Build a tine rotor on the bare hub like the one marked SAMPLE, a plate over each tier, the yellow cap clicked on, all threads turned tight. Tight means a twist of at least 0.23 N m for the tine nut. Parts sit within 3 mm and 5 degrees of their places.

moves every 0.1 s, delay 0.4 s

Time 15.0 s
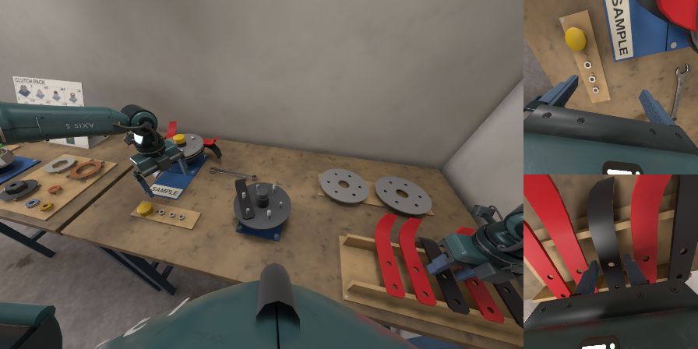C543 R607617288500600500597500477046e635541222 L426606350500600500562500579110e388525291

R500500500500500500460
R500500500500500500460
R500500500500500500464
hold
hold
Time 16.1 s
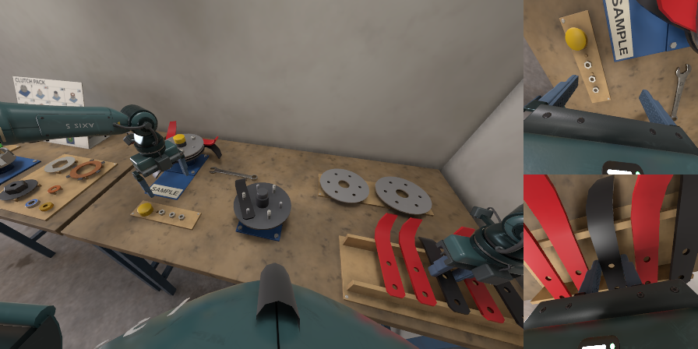C543 R607617288500600500597500477036e634541221 L426606350500600500562500579110e388525291

R482464511500508500500
R470478519500513500500
R460488525500518500500
R453495530500522501500
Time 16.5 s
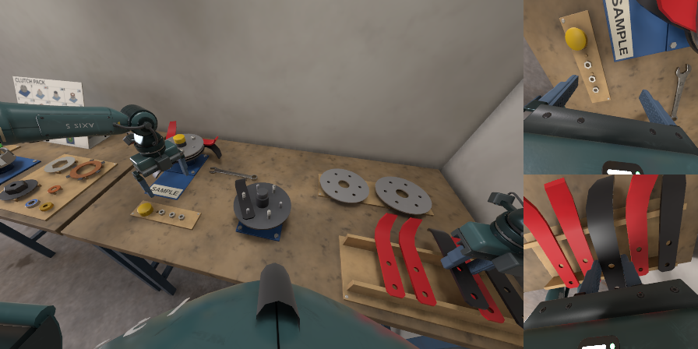C543 R606601289500600500597500475036e634541220 L426606350500600500562500579110e388525291

R450499531501524501500e493488562 Le500501500
R447500532501525500500e487486564
R448499532501525500500e480487563
R448499532500525501500e475492560
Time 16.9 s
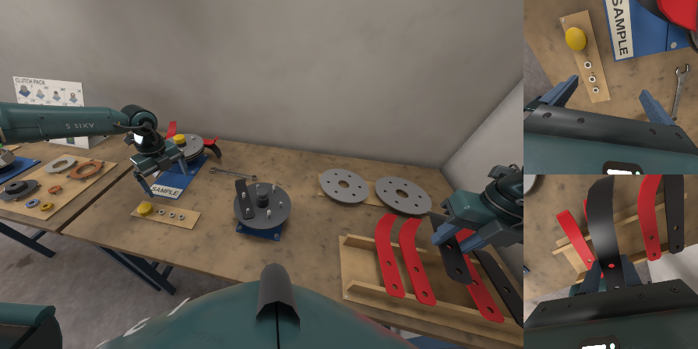C543 R592592298500600499589499454036e635538240 L426606350500600500562500579110e388525291

R449499532500524501500e470494556
R448499532501524501500e464493553
R449499531501524500500e461494548
R449498532501525500500e456495545
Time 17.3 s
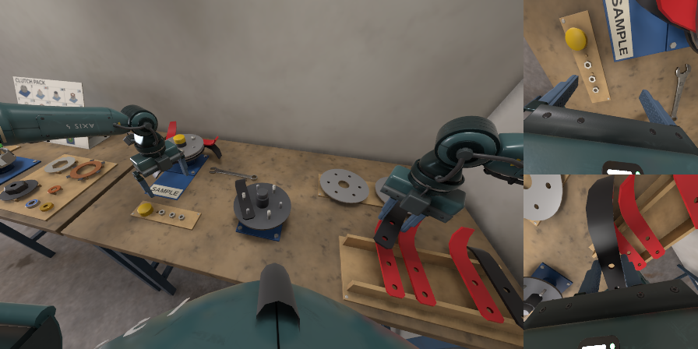C543 R570593311500600499566499425036e626534268 L426606350500600500562500579110e388526291

R449499532500525500500e454497540
R448499532500525500500e451499536
R449499532501524500500e451499530
R451499531501523500500e450500525
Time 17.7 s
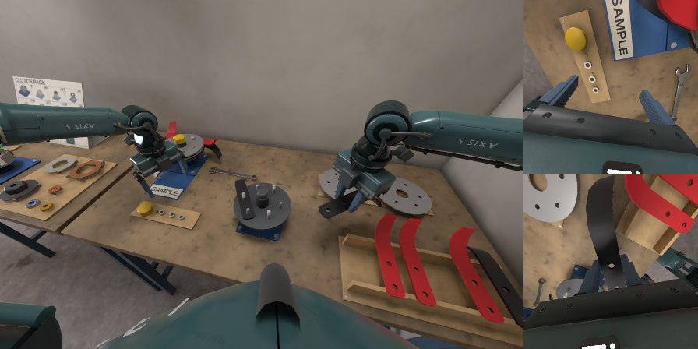C543 R547593325500600499535499406036e609531289 L426606350500600500562500579110e388526291

R457500527501521500500e454501519
R466501522501517500500e462502513
R479506515500511500500e474504508
R490515508500505500500
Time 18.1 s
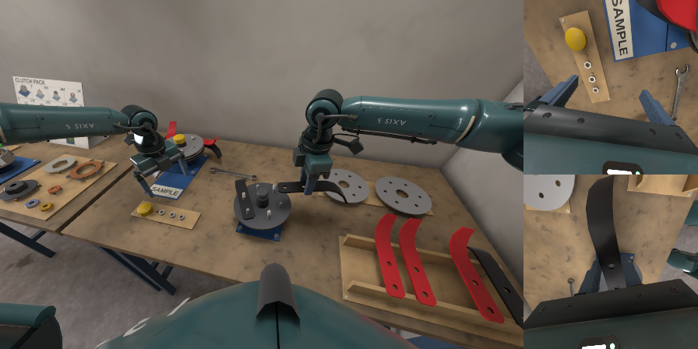C543 R525593339500600499499499400036e587531303 L426606350500600500562500579110e388526291

R498519503
R501516501
R501510500
R501505499
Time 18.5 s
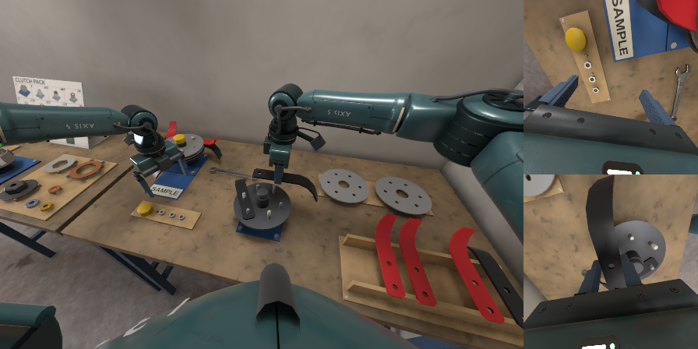C543 R511595347500600500477500403036e574534307 L426606350500600500562500579110e388526291

R501501500
hold
R500499500
hold
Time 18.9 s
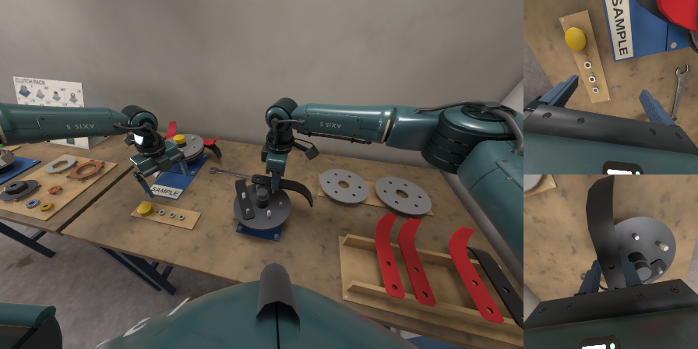C543 R511602347500600500477500403036e574536308 L426606350500600500562500579110e388526291

hold
R500499500
hold
R500500500500501500500
R500501499
R500503499
R500504500
R500505500
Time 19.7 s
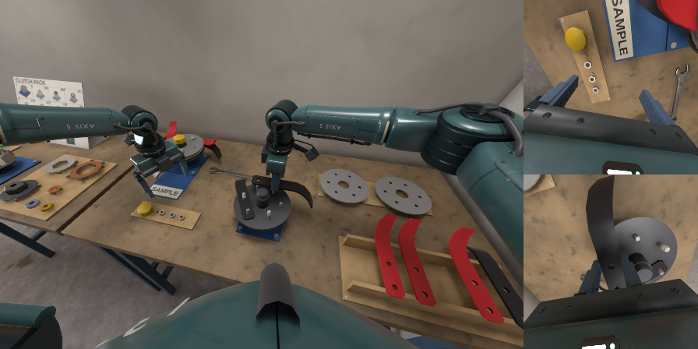C543 R511602348500600500477500403036e574537308 L426606350500600500562500579110e388526291

R500505500
R500505499
R500504500
R500504500
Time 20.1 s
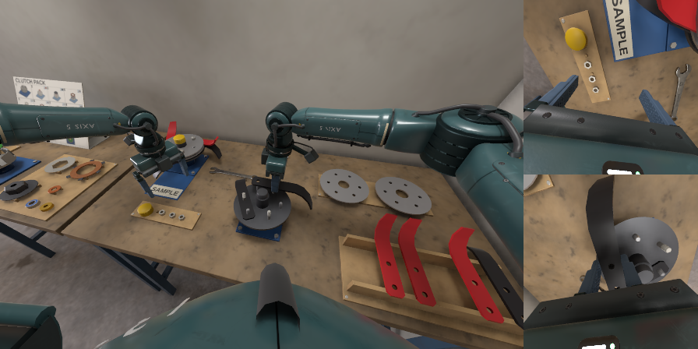C543 R511604347500600500476500403036e574538308 L426606350500600500562500579110e388526291

R500504500
R500504499
R500504499
R500505500
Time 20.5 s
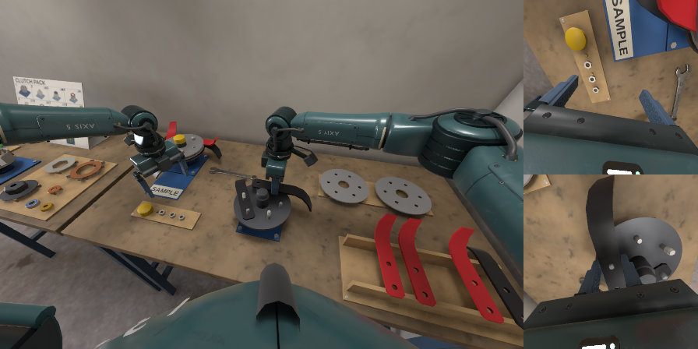C543 R511606347500600500476500403036e574539308 L426606350500600500562500579110e388526291

R500505500
R500505500
R500504500
R500504500
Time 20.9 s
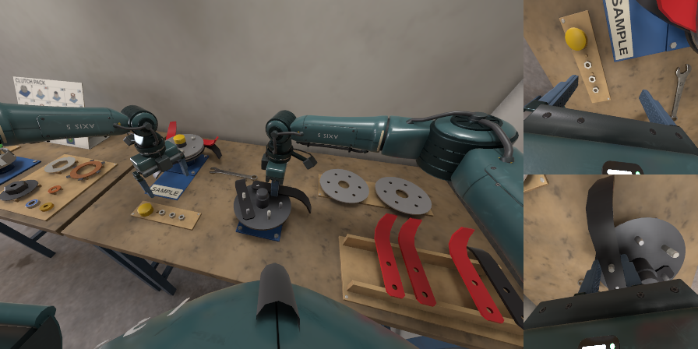C543 R511609347500600500476500403036e574540308 L426606350500600500562500579110e388526291

R500504500
R500502500
hold
hold
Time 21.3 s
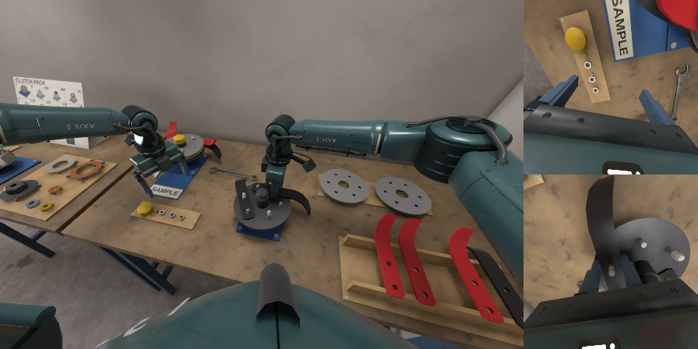C543 R511611347500600500476500403036e573541308 L426606350500600500562500579110e388526291

R500501500500500500510
hold
hold
hold
R500497499
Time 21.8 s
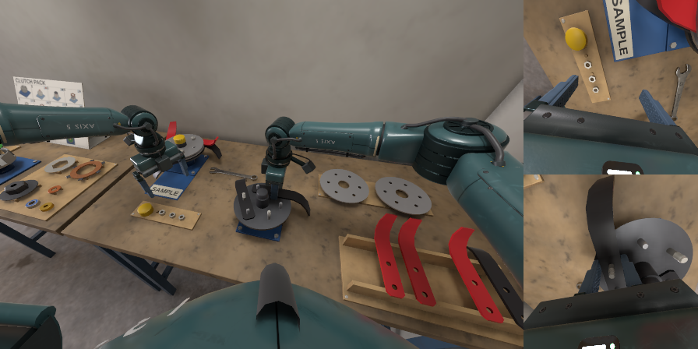C543 R511612347500600500476500403036e573542308 L426606350500600500562500579110e388526291

R500490499
R500476500
R500463500
R504459498500498500500
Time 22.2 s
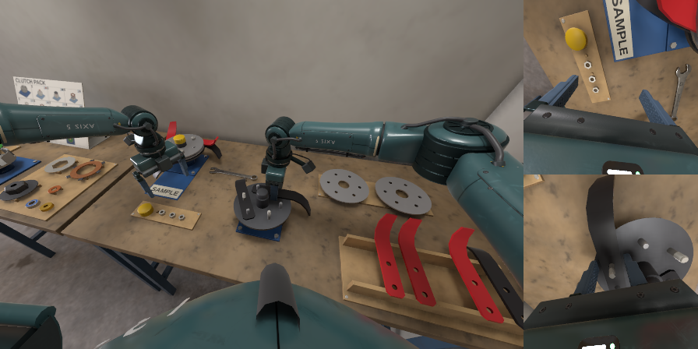C543 R511612347500600500477500403046e573541308 L426606350500600500562500579110e388526291

R511464495500496500500
R523475488500492500500
R536488481500487500500
R547497476500484499500
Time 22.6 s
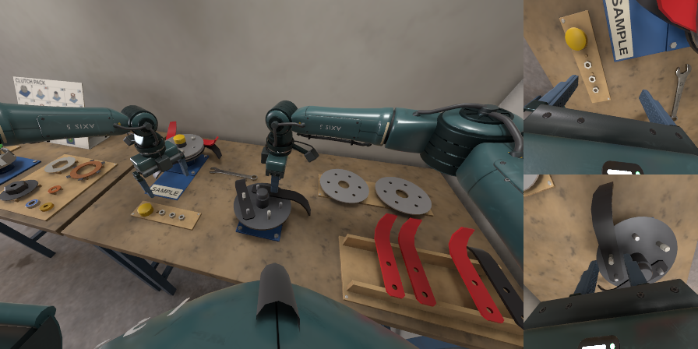C543 R512598347500600500478500403046e575535307 L426606350500600500562500579110e388526291

R553499473500481499500e552497473
R555500471500480500500e551498468
R556501470499480500500e550502463
R557501471499480499500e548504458
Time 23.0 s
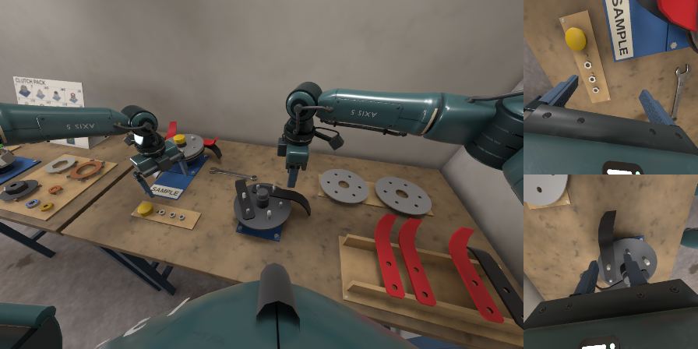C543 R526591340500600501495501400046e591531301 L426606350500600500562500579110e388526291

R556501471500480499500e542504455
R557501470500479499500e540506449
R557502470499479499500e535507446
R557505471499480499500e531508442
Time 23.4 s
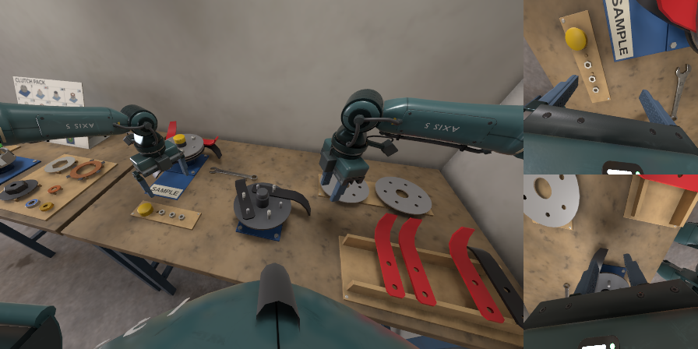C543 R550591327500600500525500403046e613531285 L426606350500600500562500579110e388526291

R556508471500480500500
R556511471500480499500
R556515471500480499500
R556518471499480499500
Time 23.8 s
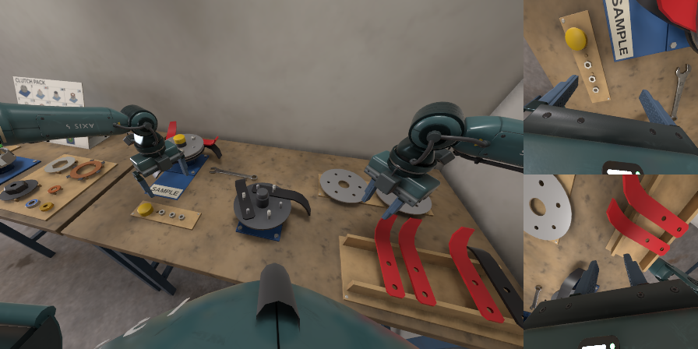C543 R575592314500600500553500415046e629534262 L426606350500600500562500579110e388526291

R556521471499479499500
R557522471500479499500
R557521471500479499500
R554517472500480499500e492506461
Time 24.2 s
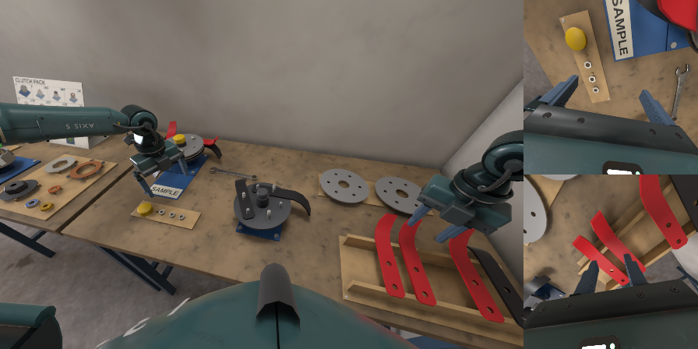C543 R599598301499600500576501435046e635539235 L426606350500600500562500579110e388526291

R550513474500482499500
R540509479500485499500
R527506485499489499500
R514503493500494500500
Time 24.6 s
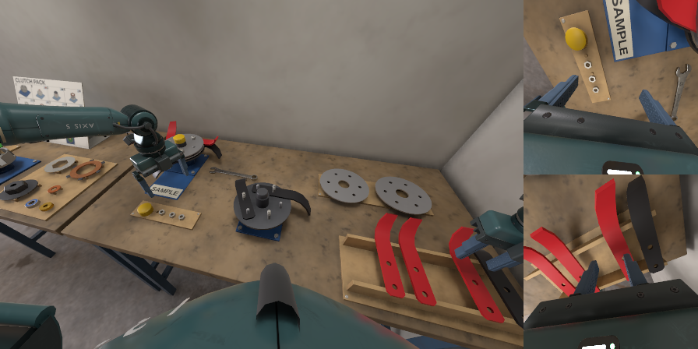C543 R624607289500600500592500461046e633542215 L426606350500600500562500579110e388526291

R506501498500498500500
hold
hold
R499500500
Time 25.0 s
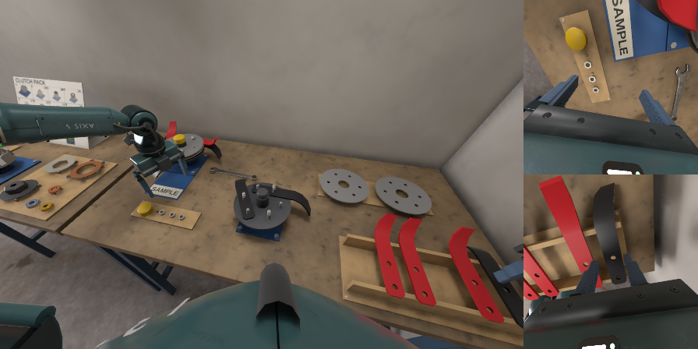C543 R636610282500600500597500477046e631542208 L426606350500600500562500579110e388526291

R499505500
R498515500
R498519500
R499517500
